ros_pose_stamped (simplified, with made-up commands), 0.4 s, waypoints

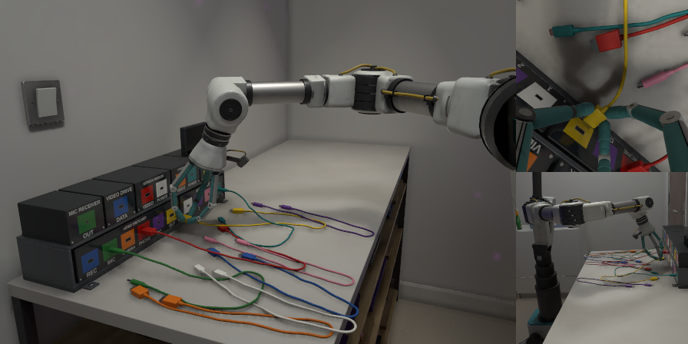R 706 -244 44, 39 0 -92, -18 98 -8, 14, tips 0 -18 199, 8 7 197, -9 9 198. Base. Camera 199 549 393, 37 -89 -25, -93 -38 -1
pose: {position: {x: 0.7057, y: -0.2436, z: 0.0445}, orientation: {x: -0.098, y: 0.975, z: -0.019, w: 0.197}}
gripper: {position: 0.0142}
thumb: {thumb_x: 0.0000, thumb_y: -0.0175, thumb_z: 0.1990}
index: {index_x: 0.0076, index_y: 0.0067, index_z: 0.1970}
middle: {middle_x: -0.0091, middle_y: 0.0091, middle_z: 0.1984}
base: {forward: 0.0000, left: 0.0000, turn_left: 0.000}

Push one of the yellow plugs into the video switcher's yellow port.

pose: {position: {x: 0.7204, y: -0.2435, z: 0.0454}, orientation: {x: -0.106, y: 0.975, z: -0.019, w: 0.194}}
gripper: {position: 0.0000}
thumb: {thumb_x: 0.0000, thumb_y: -0.0059, thumb_z: 0.1957}
index: {index_x: 0.0024, index_y: 0.0011, index_z: 0.1947}
middle: {middle_x: -0.0001, middle_y: 0.0004, middle_z: 0.1945}
base: {forward: -0.0001, left: 0.0001, turn_left: 0.000}
